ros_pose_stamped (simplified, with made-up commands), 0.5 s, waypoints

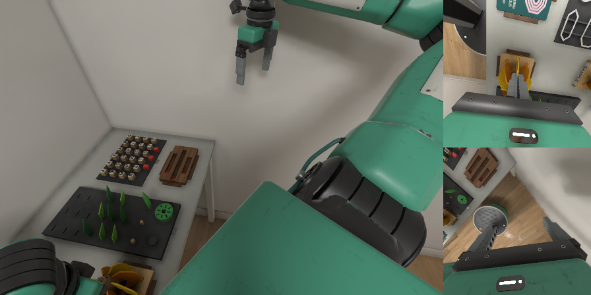R 410 -527 403, 0 0 -100, 0 -100 0, 110. L 346 72 138, 0 1 -100, 85 53 0, 2. Base. Camera 109 -61 655, 47 -52 -71, -74 -67 0
right_pose: {position: {x: 0.4098, y: -0.5266, z: 0.4026}, orientation: {x: -1.000, y: 0.000, z: 0.001, w: 0.001}}
right_gripper: {position: 0.1100}
left_pose: {position: {x: 0.3463, y: 0.0725, z: 0.1383}, orientation: {x: -0.485, y: -0.875, z: -0.004, w: 0.003}}
left_gripper: {position: 0.0018}
base: {forward: 0.0000, left: 0.0000, turn_left: 0.000}

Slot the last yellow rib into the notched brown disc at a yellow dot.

right_pose: {position: {x: 0.4098, y: -0.5268, z: 0.4025}, orientation: {x: -1.000, y: 0.000, z: 0.001, w: 0.000}}
left_pose: {position: {x: 0.3494, y: 0.0683, z: 0.1371}, orientation: {x: -0.485, y: -0.875, z: 0.001, w: -0.001}}
left_gripper: {position: 0.0000}
